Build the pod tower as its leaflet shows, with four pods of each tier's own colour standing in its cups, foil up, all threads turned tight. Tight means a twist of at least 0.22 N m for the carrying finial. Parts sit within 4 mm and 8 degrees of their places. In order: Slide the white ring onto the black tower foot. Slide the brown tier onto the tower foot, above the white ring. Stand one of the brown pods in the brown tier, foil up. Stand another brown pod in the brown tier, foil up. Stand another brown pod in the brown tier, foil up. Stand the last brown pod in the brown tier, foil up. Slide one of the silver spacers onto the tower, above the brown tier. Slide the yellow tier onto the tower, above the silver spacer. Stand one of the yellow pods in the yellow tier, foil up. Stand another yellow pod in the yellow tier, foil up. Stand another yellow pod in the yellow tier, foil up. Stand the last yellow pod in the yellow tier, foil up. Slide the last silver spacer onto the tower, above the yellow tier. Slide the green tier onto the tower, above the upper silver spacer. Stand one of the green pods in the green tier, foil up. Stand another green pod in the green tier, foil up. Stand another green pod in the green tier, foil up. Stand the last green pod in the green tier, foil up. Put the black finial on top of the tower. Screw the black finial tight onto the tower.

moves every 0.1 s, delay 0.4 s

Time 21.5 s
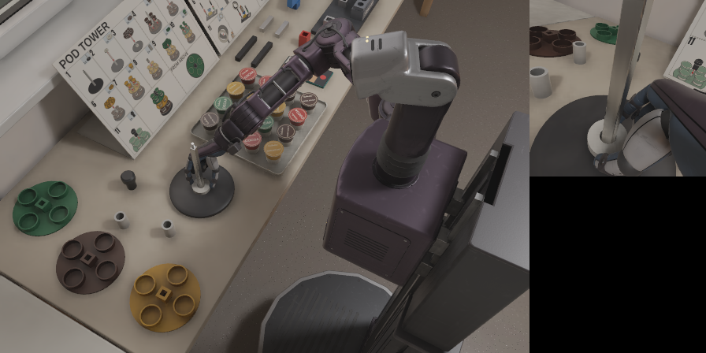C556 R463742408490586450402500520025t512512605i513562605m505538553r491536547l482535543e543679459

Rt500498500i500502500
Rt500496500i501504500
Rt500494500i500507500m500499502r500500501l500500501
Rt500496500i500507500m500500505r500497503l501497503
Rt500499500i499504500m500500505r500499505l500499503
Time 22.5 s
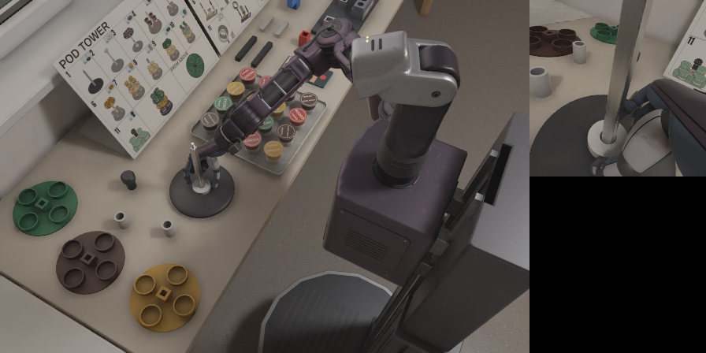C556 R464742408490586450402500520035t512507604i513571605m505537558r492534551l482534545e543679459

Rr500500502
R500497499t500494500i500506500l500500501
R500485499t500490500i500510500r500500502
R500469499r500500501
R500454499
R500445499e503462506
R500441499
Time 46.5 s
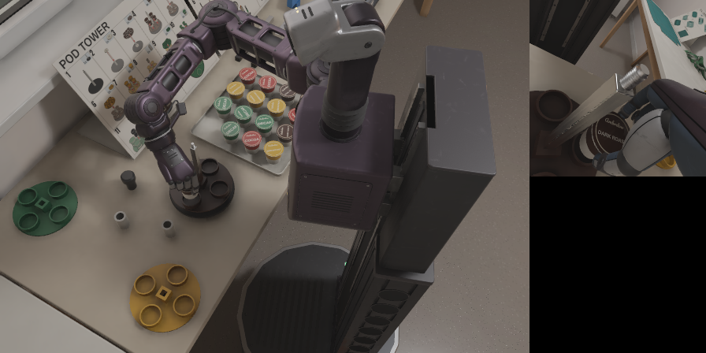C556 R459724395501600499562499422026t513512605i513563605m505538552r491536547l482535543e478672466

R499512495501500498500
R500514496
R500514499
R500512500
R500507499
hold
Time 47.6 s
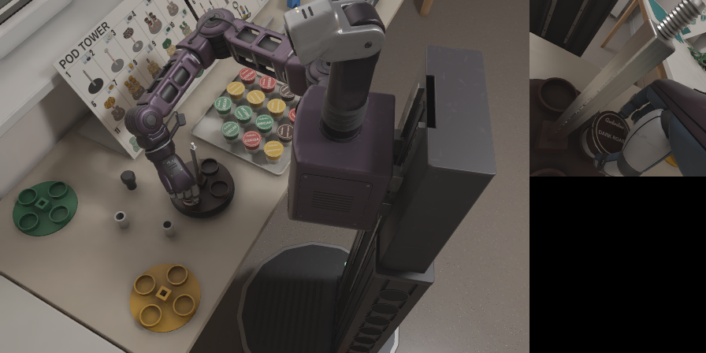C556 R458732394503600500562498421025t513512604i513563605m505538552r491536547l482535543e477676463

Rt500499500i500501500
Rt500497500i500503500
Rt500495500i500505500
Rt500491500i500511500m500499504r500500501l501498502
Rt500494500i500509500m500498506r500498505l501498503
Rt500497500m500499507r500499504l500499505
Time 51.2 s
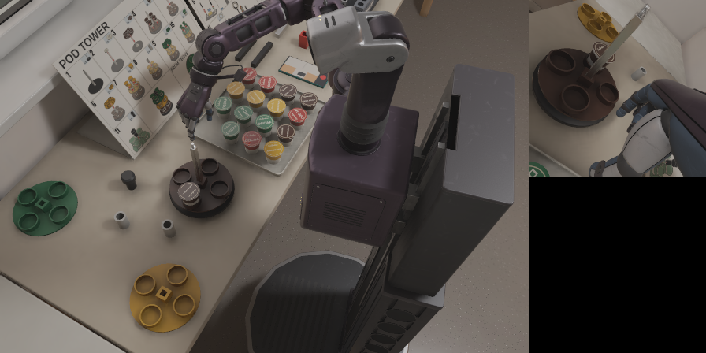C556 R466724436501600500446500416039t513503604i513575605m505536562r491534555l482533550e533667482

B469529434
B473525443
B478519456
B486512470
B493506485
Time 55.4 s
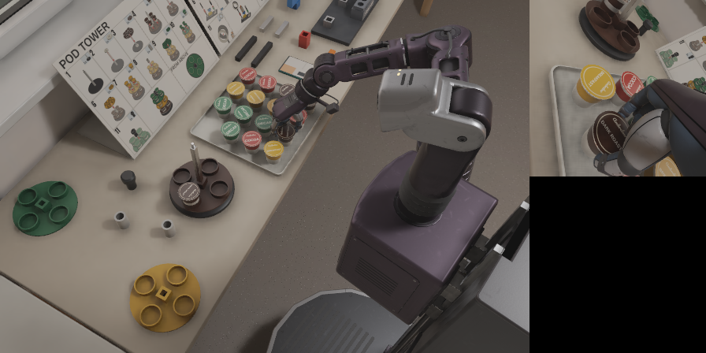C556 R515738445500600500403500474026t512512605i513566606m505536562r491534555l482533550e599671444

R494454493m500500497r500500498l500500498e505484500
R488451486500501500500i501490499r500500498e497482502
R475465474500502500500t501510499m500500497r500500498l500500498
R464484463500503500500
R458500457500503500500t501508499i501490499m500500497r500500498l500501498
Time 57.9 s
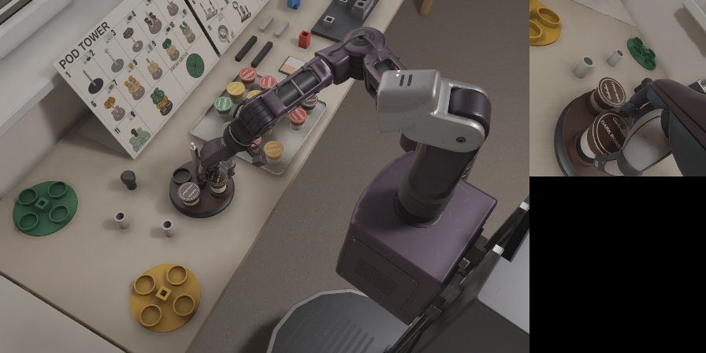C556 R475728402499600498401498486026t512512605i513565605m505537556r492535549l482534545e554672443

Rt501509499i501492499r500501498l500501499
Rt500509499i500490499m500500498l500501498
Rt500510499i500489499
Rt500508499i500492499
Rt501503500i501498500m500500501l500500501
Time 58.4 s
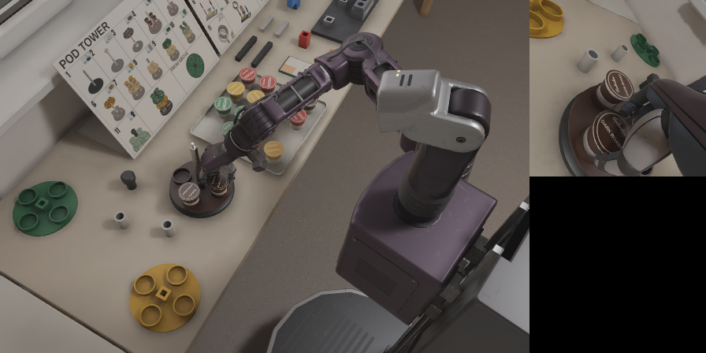C556 R475732403499600498401498486025t513513604i513565605m505537556r492535550l482534545e554675443

R500500499t500499500i501502500r500500501
Rt500497500i501503500
Rt500495500i500505500
Rt500491500i500508500m500500503r500499502l500500501
Rt500493500m500500505r500499504
Rm500500505l501498503
Rm500500504l501498503
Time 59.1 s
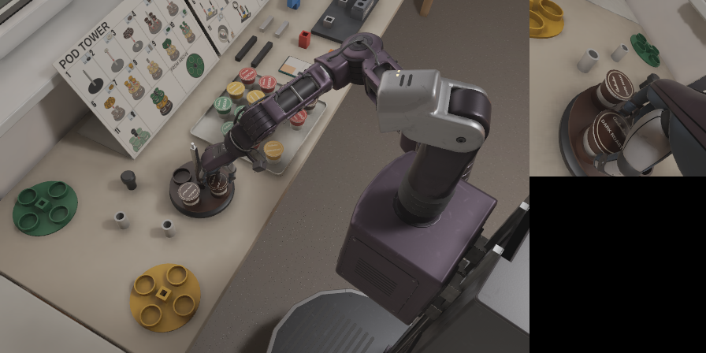C556 R475732403498600498401498486028t512511604i513567605m505537555r492536549l482535545e554675443

Ri499500500r500500502l500499502
R500497499l500500501
R501484499m500500501l500500502
R504470501r500500501
R517463510
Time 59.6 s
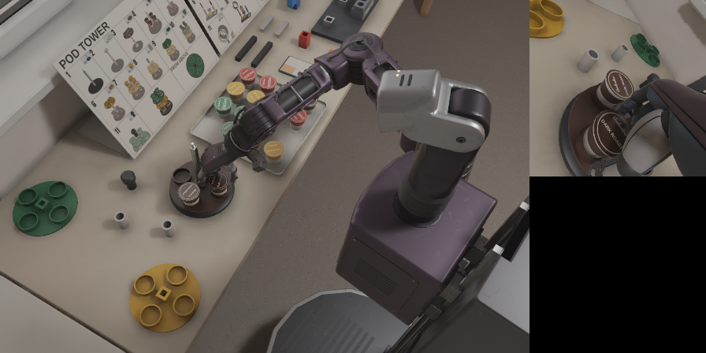C556 R475732403499600498401498486039t512504604i513575605m505537561r492534553l482533548e554675443

R533466521500499499500r500499501
R547481530500498499500e556483511
R554497535500497499500e564490507
R554507540500497499500
R550509543
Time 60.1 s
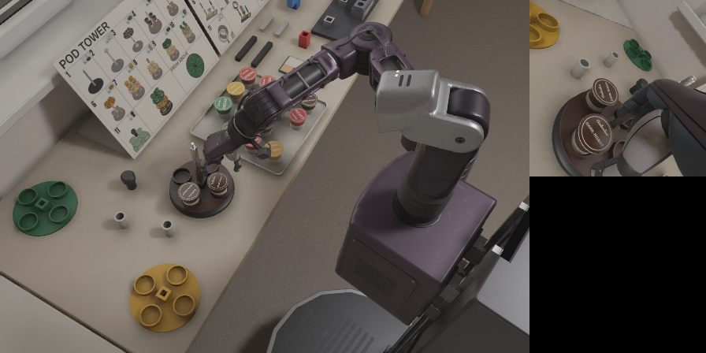C556 R479721405498600498401498486039t512504604i512574605m505537562r492534555l482533550e557670444

R544510549501498499500
R537510554501497499500
R529510560501497499500
R523510562501497500500
R518510564501497500500
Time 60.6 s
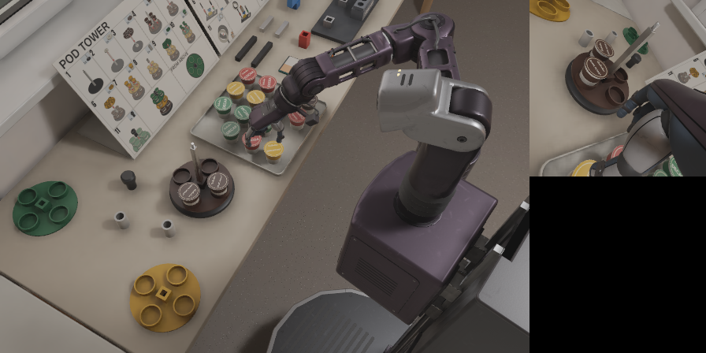C556 R504721425499600498402499482039t512504604i512574605m505537562r492534555l482533550e588665447

R514510564
R509508562501498499500e482503505
R506507559501497499500
R504506549
R502505535
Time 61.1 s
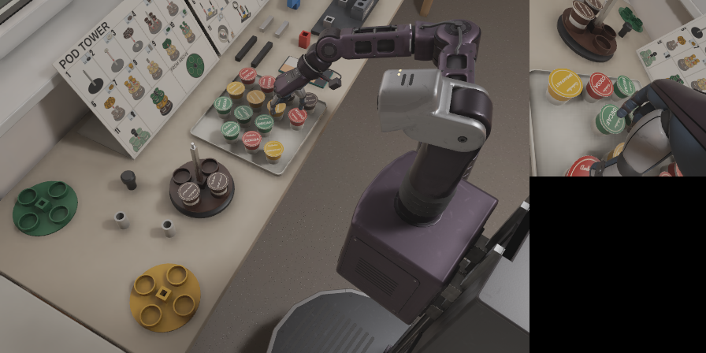C556 R517726456499600499403499477039t512504604i512574605m505537562r492534555l482533550e601667444

R501502518
R500500506
hold
R500499499501500500500
hold
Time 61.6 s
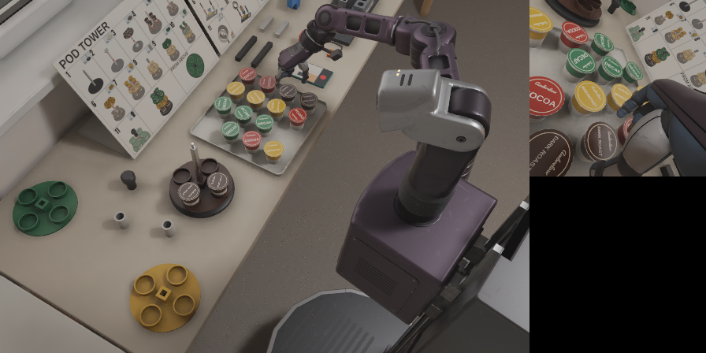C556 R519729480500600499403500474039t512504604i512574605m505537562r492534555l482533550e590670446

R498503498
R495509496
R494515496
R496516498
R499515499
R500512499
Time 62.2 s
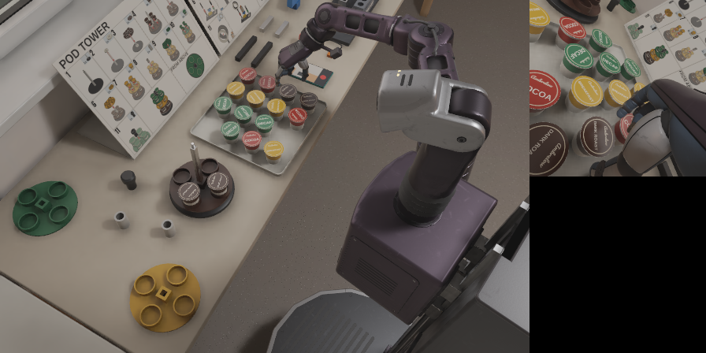C556 R519730481500600500403500475039t512504604i512574605m505537562r492534555l482533550e589671446

R500508499
hold
hold
hold
Rt500512500i500488500
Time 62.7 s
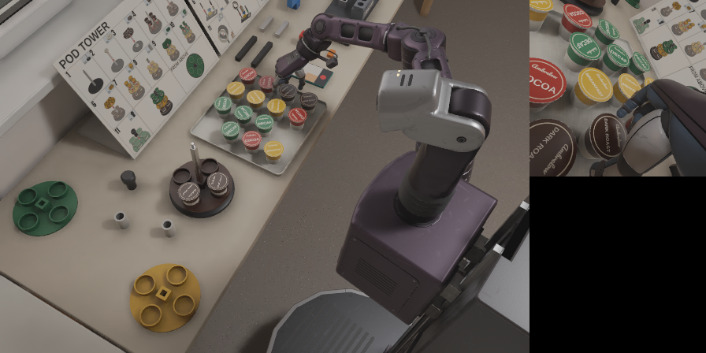C556 R518738480500600500403500474039t512504604i512574605m505537562r492534555l482533550e586675446

hold
Rt500511500i500488500
Rt500498500i500499500
Rt501502500i501495500m500500499r500500499
Rt501508499i501491498m500500497r500500498l500500498
R500491498t501511499i502490498r500500497l501500498
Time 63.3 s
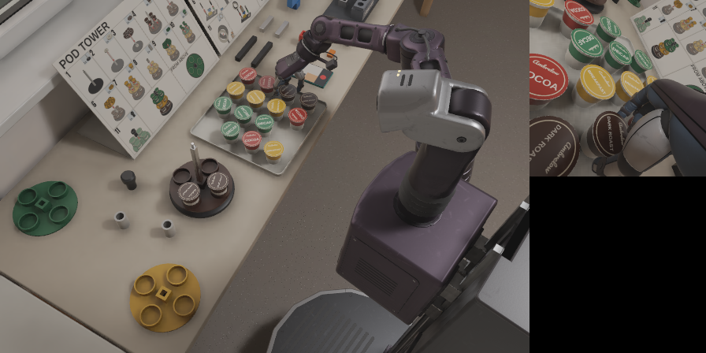C556 R517738480500600500403500474028t512511604i512566605m505537562r492534555l482533550e586675446

R500476498t500513498i501489498m500500497
R496459497500499500500m500500497r500500498l501500498
R488447495500498500500r500500498e500477501
R473451489500497500500t501510499m500500497r500500498l500500498e486478503
R455468482500495500500r500500498l500500498
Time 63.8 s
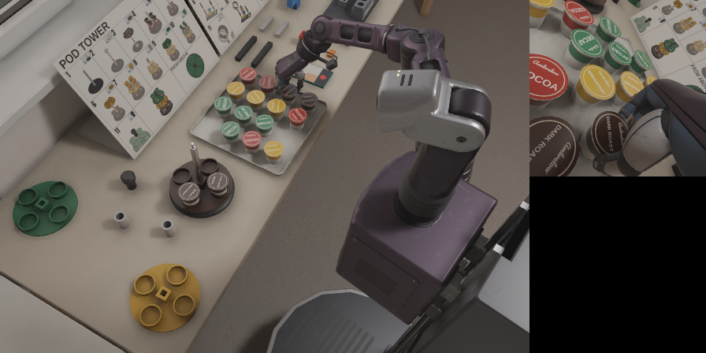C556 R518737480500600500403500474026t513512604i513563605m505537560r492534554l482533549e586675446

R441488477500493500500
R435497475500492500500m500500498r500500498l500500498
R436502472500492500500
R439502467500492501500e448502490
R444502461501493501500m500501498r499501499l500501499e454500489
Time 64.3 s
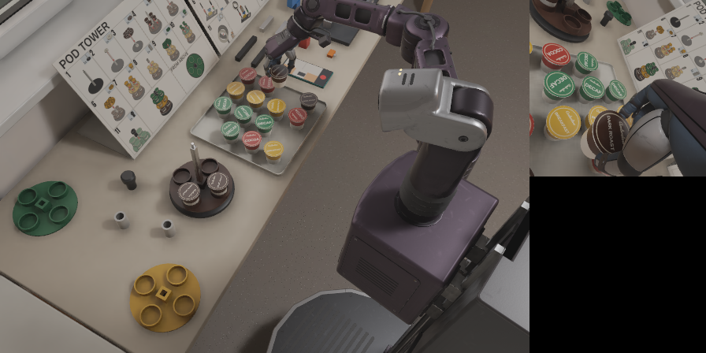C556 R508717477500600500404500471024t512513604i512564605m505537556r492533551l483533546e582666447

R450502455501492501500e460500488
R455503448500492501500e466503488
R461502443500492501500e471502489
R468502439500492501500r500501499l500501499e479498490
R473501436500492501500
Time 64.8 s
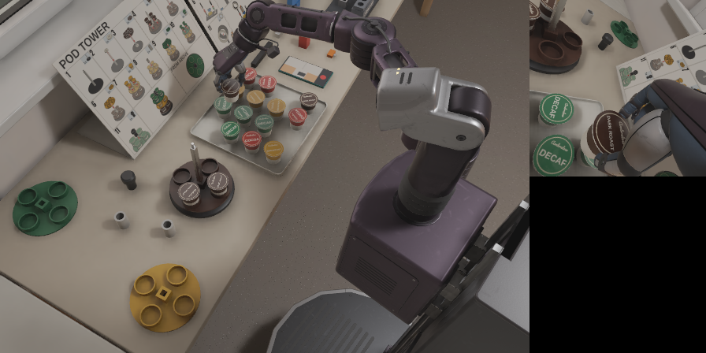C556 R477717462500600500409500458024t512513604i512564605m505537554r492533549l482533544e556667444

R477504435500493501500
R479506437500493500500
R483509447500494500500
R488514463500496500500
R494514480500498501500e491505494
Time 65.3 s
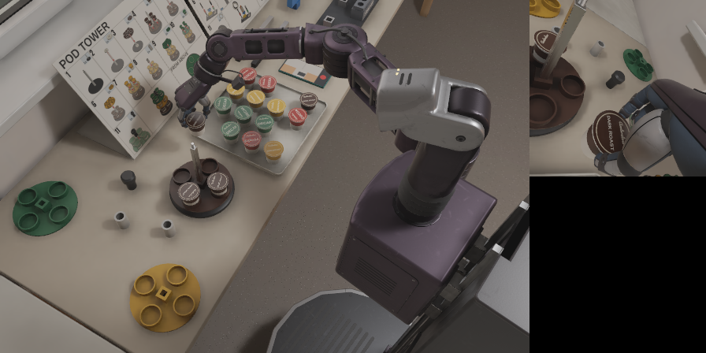C556 R459719434499600500416499446025t512513604i512564605m505538553r492535548l482535543e542666438

R498509492
hold
hold
hold
R500504499498500499500
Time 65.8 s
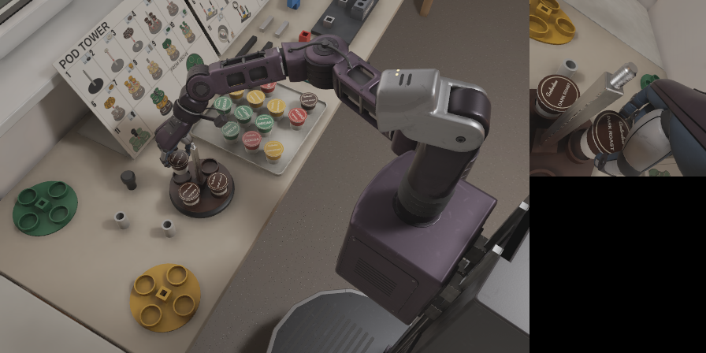C556 R451724412499600500421499439025t513513604i512564605m505538553r492535547l482535543e534669433

R500509499497500498500
R500513499
R500513499
R500512499
R500509499
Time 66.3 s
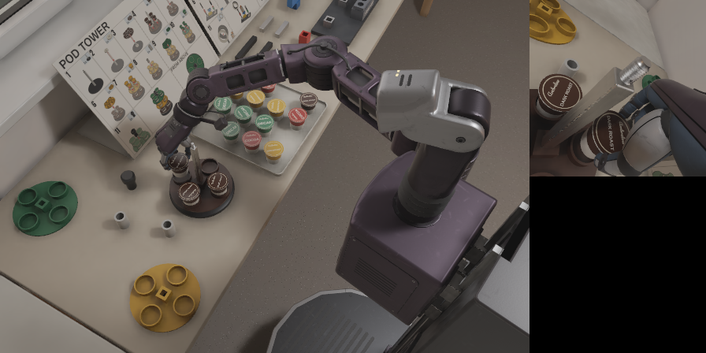C556 R451726412499600498421498439025t512513604i512564605m505538553r492535547l482535543e533669433

R500505499500500500500
hold
R500500499
hold
hold
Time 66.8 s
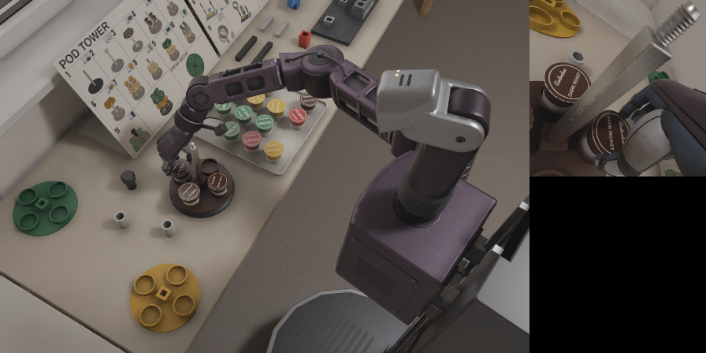C556 R451732412500600497421498439025t512513604i512564605m505538553r492535547l482535543e532674431

Rt500505500i500494500r500501500
Rt499500500i500499500r500500499
Rt500498500i500502500r500499500
Rt500496500i500504500r500499500
Rt500491500i500510500m500499502r500500501l500500501
Rm500499506r500501504l500498504
Rt501495500m500498506r500499504l500499503
Rm500499506r500499503l501499505
R501490499m500500504r500499505
R502475500t500501500m500501503r500500504l500499503
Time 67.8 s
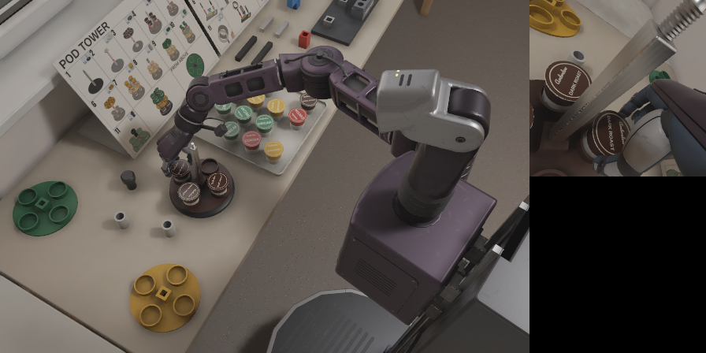C556 R451732412500600497421498438032t512508604i512569605m505538553r492534547l482535543e532674431

R511464507500501500500m500501502l500499502
R527463519501504500500
R543474531501506500500r500500501
R553491538500507499500e554485527
R557505541500508499500
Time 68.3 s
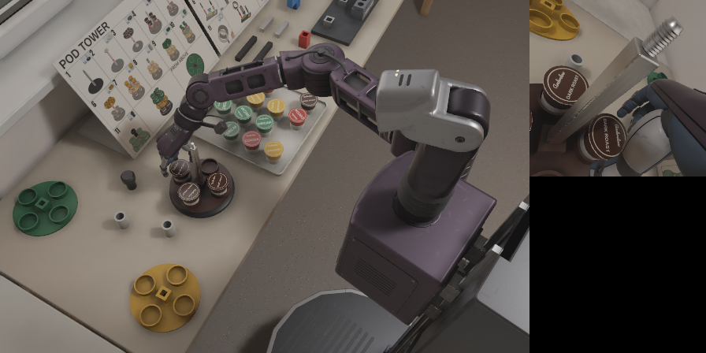C556 R451728412500600497421498438039t513503604i512575605m505536561r492533554l482533549e533672432

R557509540500508499500
R557510540501508499500
R557509541501508500500e556503508
R557509541501508500500e555502503
R557509541500508499500e553504499
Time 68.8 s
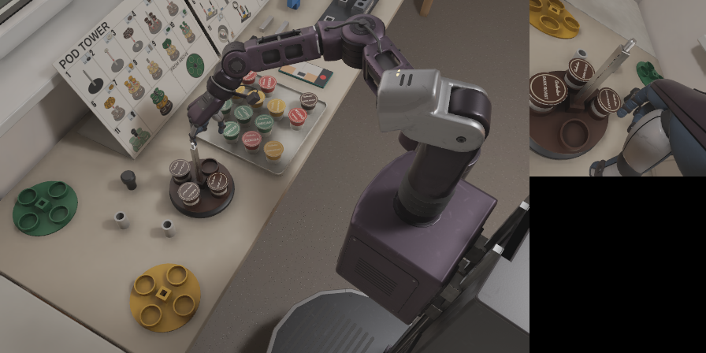C556 R471719427500600498415499447039t513504604i512575605m505537562r492534555l482532550e555664444

R557509540500508499500e549504496
R557510541501508499500e544505494
R557509541501508499500e541502492
R556508540501508499500
R549507535501507500500
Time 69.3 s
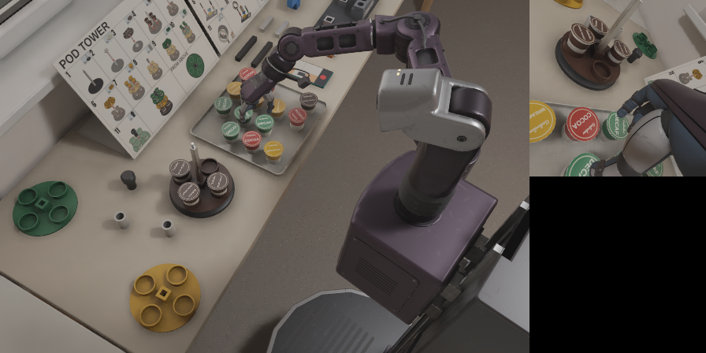C556 R500724448499600499409499459039t513504604i512575605m505537562r492534556l482532550e583666447

R537506527501505500500
R523503517
R510501507
hold
hold
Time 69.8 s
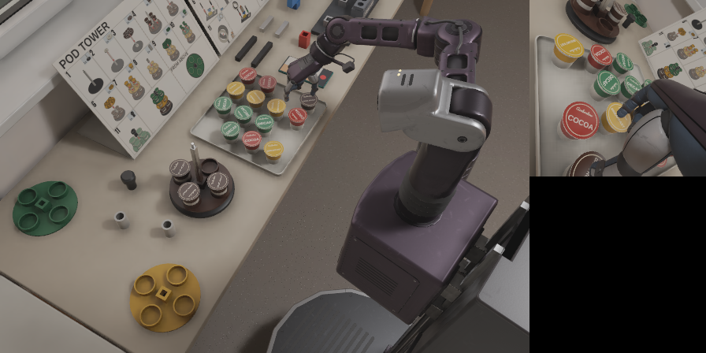C556 R527728468500600500404500472039t513504604i512575605m505537562r492534556l482532550e603667444

hold
R496506498
R493513498
R494517498
R497516498500501500500
R500514498
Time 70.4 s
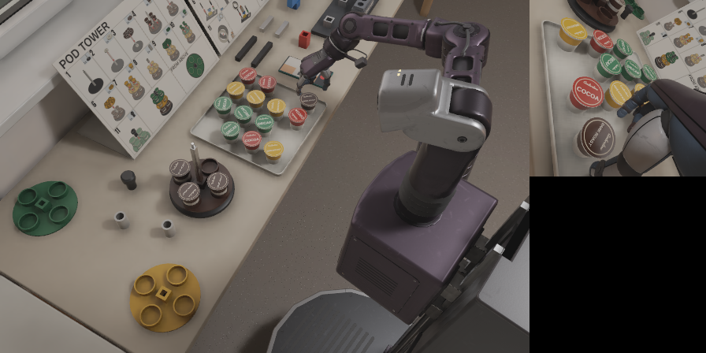C556 R533729473500600500404500474039t513504604i512575605m505537562r492534556l482532550e605668443

R500510499
hold
hold
hold
Rt500506500i501494500
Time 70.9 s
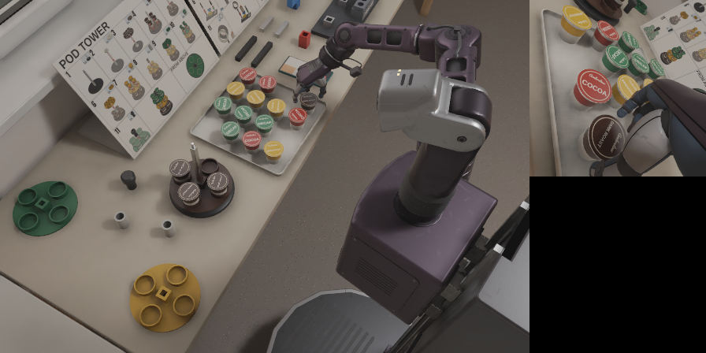C556 R531737472500600500403500474039t513504604i512575605m505537562r492534556l482532550e603670443

Rt500512500i501488500
R500500499t500512500i501488500
Rt500510500i500489500
Rt500499500i500498500
Rt500504499i500494499m500500499r500500499l500501499
R500497499t501509499i501491499m500500497r500500497l501500498
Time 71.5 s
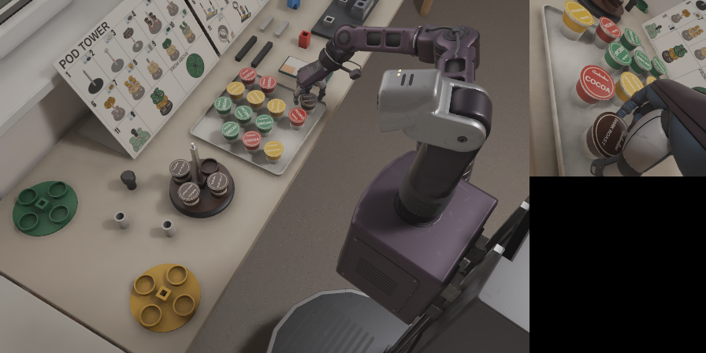C556 R531738472500600500403500474031t513509604i513570605m505537562r492534556l482532550e602671443

R500485499t501511499
R499470499t501512499i501490499m500500497l501500498
R496456496500501500500i501489498m500500497r500500498l501500498
R491451491500502500500r500500498e507484499
R479460482500506500500m500500497r500500498l500500498e502486500
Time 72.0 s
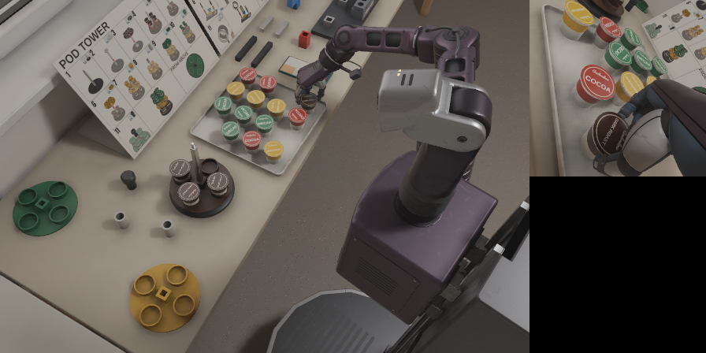C556 R531738472500600500403500474026t513512604i513564605m505537561r492534555l482533549e602671443

R467473472500509500500e494490503
R459488466500511500500m500500498r500500498l500500498e487495505
R457497464500512500500m500500498r500500498e480495505
R456502463500513500500
R456503462500513501500
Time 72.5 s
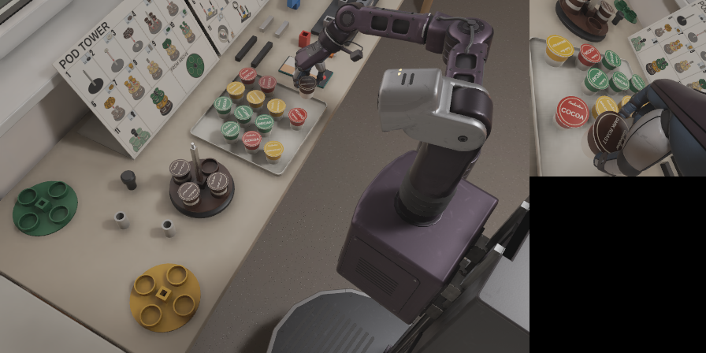C556 R526718468500600500402500480025t513513604i513564605m505537556r492533551l483533546e604664443

R456503462500513501500m500501499r499501499l500501499
R456502462500513501500
R456502462500513501500
R456502463500513501500e453500502
R456503463500513501500t500511499r500501499l500501499
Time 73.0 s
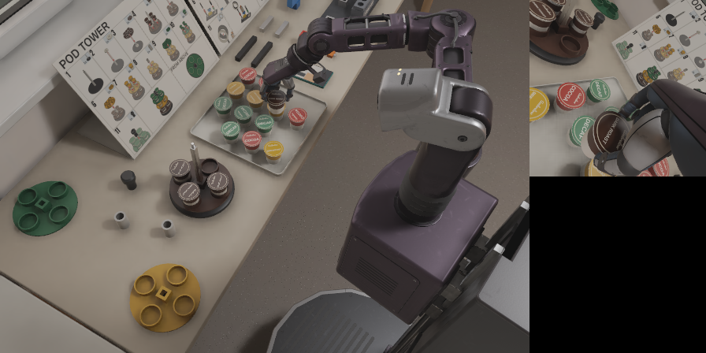C556 R507717452500600501400500498025t513513604i513564605m506537554r492533549l483533544e595662446

R456503463500513501500
R457505463500513501500e445505491
R459507465500512501500e445505487
R469512473500509501500
R481515482500506500500
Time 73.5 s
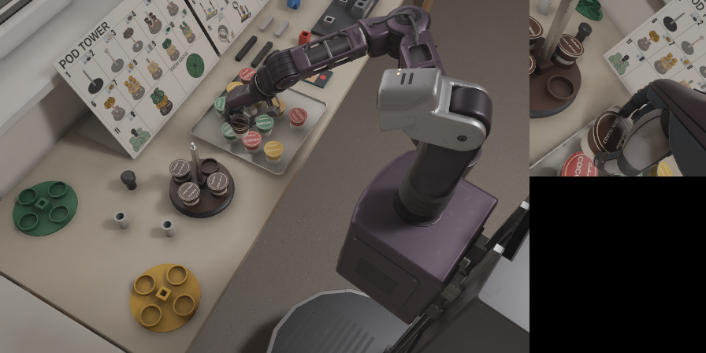C556 R485719434500600501402499520025t513513604i513564605m505538553r491534548l482534543e572662447

R492511492
hold
hold
hold
R502504498499500501500
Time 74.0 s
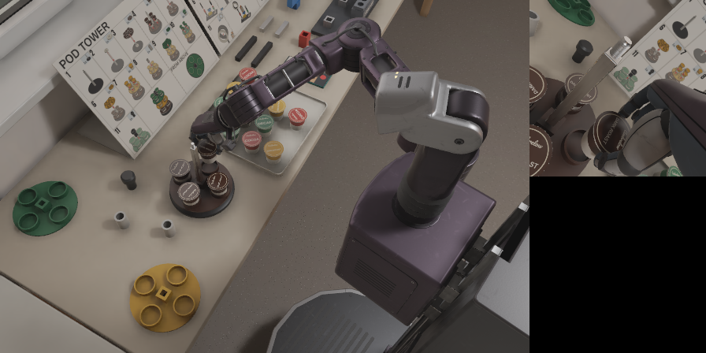C556 R468724420499600501407499536025t513513605i513564605m505538553r491535547l482535543e550666442

R503509498497500501500
R503513498
R501513499
R500512499
R500510499
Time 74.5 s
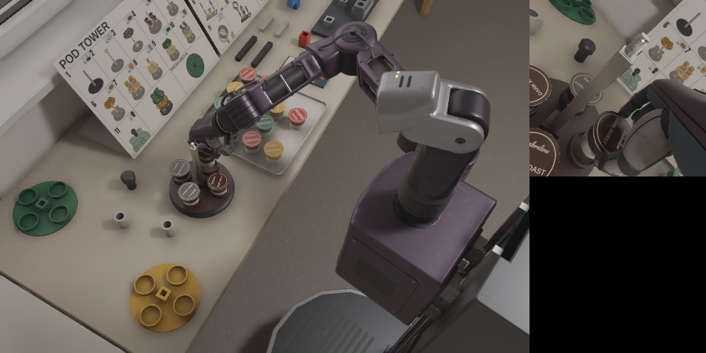C556 R468726419498600500407499537025t513513605i513564605m505538553r491535547l482535543e549667441

hold
hold
hold
Rt501508499i501492499r500501500
Rt500503500i500497500
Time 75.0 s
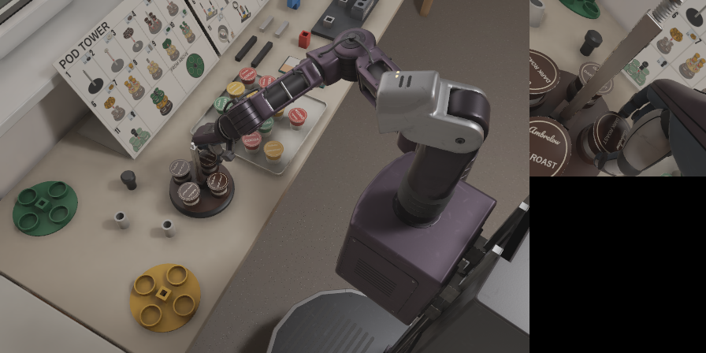C556 R468732419498600498407499537025t513513605i513564605m505538553r491535547l482535543e549671441

Rt500499500i500501500r500499500
Rt500497500i500503500r500499500
Rt500495500i500505500
Rt500491500i500510500m500499504r500500503l500499501
Rt500493500i500508500m500500505r500499503l500499504
Rt500496500i500504500m500500505r500501505
Rm500500505r500500505l500499503
Rm500499504l501499504
Rm500499503r500499503
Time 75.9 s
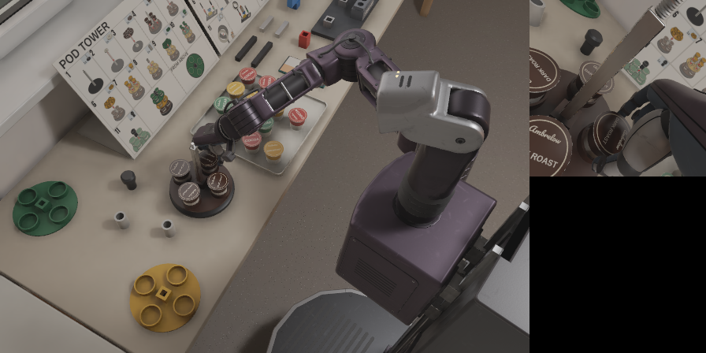C556 R468732419498600498407499537034t512508605i513570605m506538554r492534548l482535543e549672441

hold
Rm500500501l500500501
hold
R500492499t500510500i500495500
R500478499
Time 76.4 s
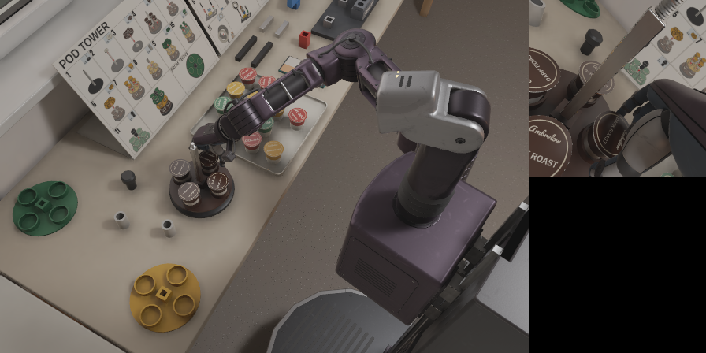C556 R468732419498600498407499537039t512503605i513575605m505537561r492534554l482533549e549672441

R500462499i500495500
R500451498t500502500i500495500
R500445498500501500500t500498500i500499500e503466501
R498443497t500503500i500494500m500500499r500500499e501465499
R493445494498503501500t500501500i500498500m499500500r500500501e496469496
R486449488496507503500t500504500i500495500r500501500e488475492
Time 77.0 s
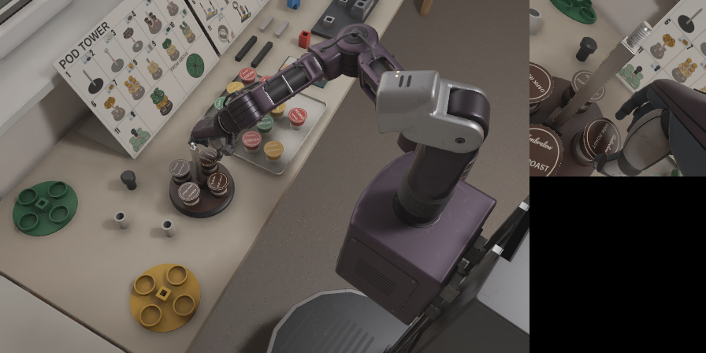C556 R468725419498600498407499537028t513512605i513570605m505537562r492534555l482533550e550668442

R476461480495512506500t500500499i500501500m500500501r500500501e477481487
R468479473493516507500i500501500e468490483
R462497470491519509500t500499500i500501500e462493478
R460510468490520509500e461501476
R460517468491520510500e461504473
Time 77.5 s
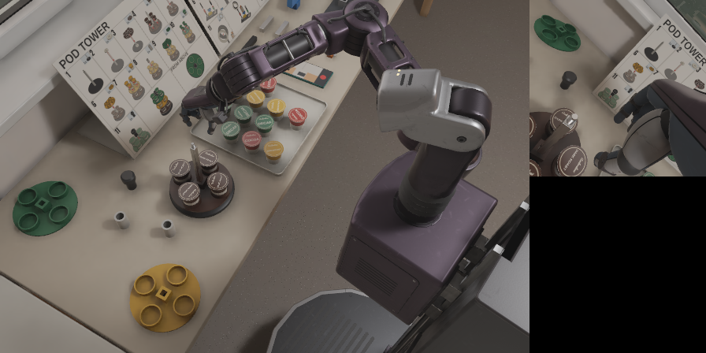C556 R465698417496600496409498542024t513514605i513565605m505537562r492534556l482533550e549653441

R461521468491520510500e460507469
R461524468491520510500
R462528468491520509500
R465533470492518509500
R469539474493516508500
